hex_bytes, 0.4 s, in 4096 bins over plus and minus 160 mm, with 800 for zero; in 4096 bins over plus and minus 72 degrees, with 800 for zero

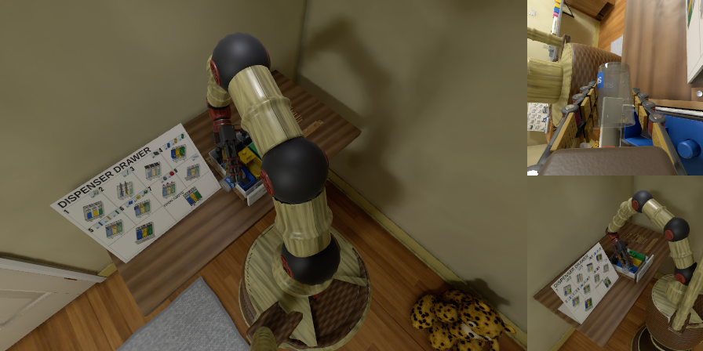R -109 746 408, 19 49 -85, -48 80 36, 49. Base. Camera 862, 0 87 49, 100 0 0

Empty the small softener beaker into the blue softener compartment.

89984F79E7FA7FCBD2AAC800800800
